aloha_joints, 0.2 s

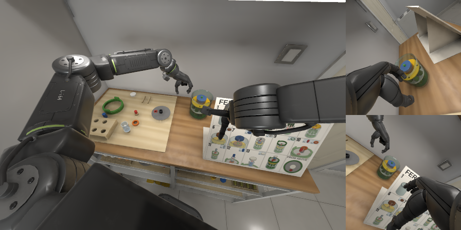R joints 135 23 -116 133 -101 68 -70, 402 -29 1105, 0 0 -100, 100 0 0, 81, tips 13 -10 103, 18 89 104, 3 90 105, -11 90 102, -24 88 86. L joints 97 48 -101 83 113 -51 -29, 597 184 1038, 0 -1 -100, -54 84 -1, 42, tips 12 -12 105, 20 -67 105, 6 -67 105, -9 -34 56, -18 -33 50. Torso joints 756. Base. Head 24 49. Camera 125 33 1423, 59 27 -76, 41 -91 0
[1.691, 0.831, -1.756, 1.455, 1.969, -0.887, -0.507, 0.52, 0.012, -0.012, 0.105, 0.020, -0.067, 0.105, 0.006, -0.067, 0.105, -0.009, -0.034, 0.056, -0.018, -0.033, 0.050, 2.358, 0.393, -2.030, 2.315, -1.754, 1.185, -1.213, 1.00, 0.013, -0.010, 0.103, 0.018, 0.089, 0.104, 0.003, 0.090, 0.105, -0.011, 0.090, 0.102, -0.024, 0.088, 0.086, 0.756, 0.000, 0.000, 0.000, 0.419, 0.860]

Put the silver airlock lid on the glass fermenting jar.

[1.608, 0.917, -1.695, 1.405, 2.109, -1.032, -0.902, 0.54, 0.012, -0.011, 0.104, 0.021, -0.067, 0.105, 0.005, -0.067, 0.105, -0.009, -0.034, 0.055, -0.018, -0.033, 0.049, 2.358, 0.392, -2.030, 2.315, -1.754, 1.186, -1.214, 1.00, 0.013, -0.010, 0.103, 0.018, 0.089, 0.104, 0.003, 0.090, 0.105, -0.011, 0.090, 0.102, -0.024, 0.088, 0.086, 0.756, 0.000, 0.000, 0.000, 0.420, 0.860]
